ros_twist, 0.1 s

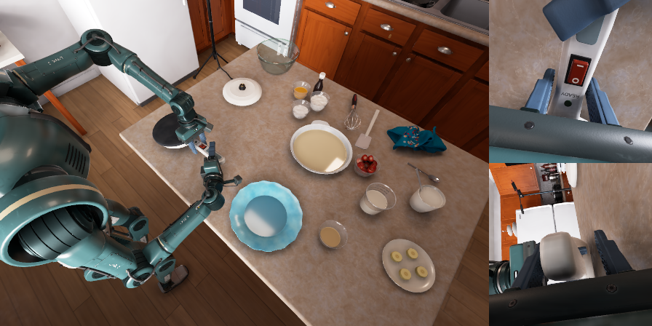R 485 -111 66, 63 77 -11, 2 -15 -99, 60. L 460 -45 49, 1 -16 -99, -99 -11 1, 40. Base. Camera 220 -572 811, 36 39 -85, 74 -68 0

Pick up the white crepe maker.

right_twist: {linear: {x: 0.012, y: 0.016, z: -0.001}, angular: {x: 0.00, y: 0.00, z: 0.00}}
right_gripper: {position: 0.060}
left_twist: {linear: {x: 0.000, y: 0.000, z: 0.000}, angular: {x: 0.00, y: 0.00, z: 0.00}}
left_gripper: {position: 0.001}
cmd_vel: {linear: {x: 0.000, y: 0.000}, angular: {z: 0.00}}
